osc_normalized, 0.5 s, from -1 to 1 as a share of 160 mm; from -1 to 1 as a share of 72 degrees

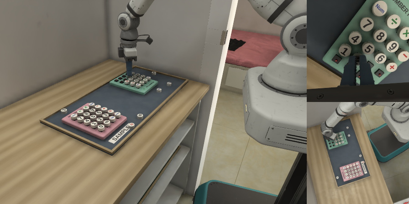R 638 -142 52, 0 0 -100, -52 85 0, 6. Base. Camera 278 765 482, 22 -83 -51, -96 -28 4

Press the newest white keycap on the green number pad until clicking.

[0.005, 0.005, 0.168, 0.000, 0.002, -0.014, 0.46, 0.000, 0.000, 0.000]
